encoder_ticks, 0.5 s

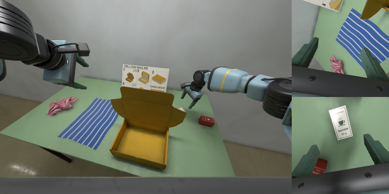R joints 104 32 -115 59 113 -67 -86, 596 -283 956, 2 15 -99, 95 29 6, 85. L joints 123 57 -83 128 78 -90 -20, 443 237 1250, 64 0 -77, -77 0 -64, 80. Torso joints 506. Base. Head 0 42. Camera 113 0 1438, 74 0 -67, 0 -100 0
3229,2415,735,2723,3333,1285,1067,85,3449,2701,1104,3504,2937,1028,1819,80,506,0,0,2048,2048,2526

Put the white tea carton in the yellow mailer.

3157,2332,763,2527,3367,1224,949,85,3449,2701,1104,3504,2937,1029,1819,80,506,0,0,2048,2048,2526
